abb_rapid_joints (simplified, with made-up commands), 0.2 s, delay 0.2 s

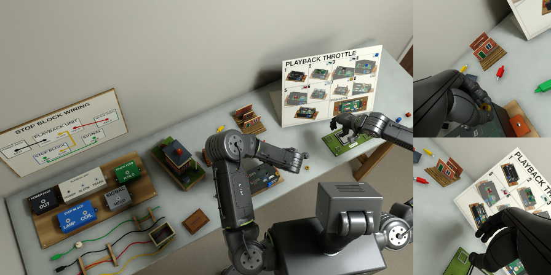R joints 121 70 -123 120 77 -50 35, 500 -258 1002, 0 0 -100, 94 34 0, 24, tips 12 21 104, 20 58 106, 5 58 105, -8 34 56, -18 33 50. L joints 116 7 -125 117 71 -74 135, 448 10 930, -2 -1 -100, -92 -38 2, 10, tips 12 -28 106, 20 -49 106, 6 -52 106, -8 -34 55, -18 -33 50. Torso joints 701. Base. Camera -136 378 2256, 48 -10 -87, -17 -99 2
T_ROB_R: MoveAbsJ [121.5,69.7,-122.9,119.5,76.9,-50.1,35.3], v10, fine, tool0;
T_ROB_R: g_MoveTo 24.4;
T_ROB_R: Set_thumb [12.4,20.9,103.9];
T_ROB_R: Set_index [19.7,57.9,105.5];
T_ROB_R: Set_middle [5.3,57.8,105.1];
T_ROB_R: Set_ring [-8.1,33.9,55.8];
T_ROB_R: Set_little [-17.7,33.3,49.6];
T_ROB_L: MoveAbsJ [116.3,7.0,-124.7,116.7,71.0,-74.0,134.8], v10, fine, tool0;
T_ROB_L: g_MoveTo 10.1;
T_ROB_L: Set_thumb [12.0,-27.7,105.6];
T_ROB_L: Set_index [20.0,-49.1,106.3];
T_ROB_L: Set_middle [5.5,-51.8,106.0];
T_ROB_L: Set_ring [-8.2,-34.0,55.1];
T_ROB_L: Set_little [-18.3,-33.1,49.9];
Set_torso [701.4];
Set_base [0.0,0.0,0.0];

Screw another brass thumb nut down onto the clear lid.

T_ROB_R: MoveAbsJ [121.4,69.5,-122.9,119.6,76.8,-50.1,35.6], v10, fine, tool0;
T_ROB_R: g_MoveTo 24.6;
T_ROB_R: Set_thumb [12.2,21.0,104.0];
T_ROB_R: Set_middle [5.3,57.3,105.3];
T_ROB_R: Set_ring [-8.1,33.9,55.2];
T_ROB_R: Set_little [-17.5,33.3,49.7];
T_ROB_L: MoveAbsJ [118.6,-1.2,-127.4,108.5,87.2,-77.9,148.4], v200, fine, tool0;
T_ROB_L: g_MoveTo 0.0;
T_ROB_L: Set_thumb [13.9,-43.0,100.0];
T_ROB_L: Set_index [19.0,-43.0,103.5];
T_ROB_L: Set_middle [4.7,-45.1,103.1];
T_ROB_L: Set_ring [-8.2,-34.0,52.2];
T_ROB_L: Set_little [-17.3,-33.1,47.9];
Set_base [-0.1,0.0,0.0];
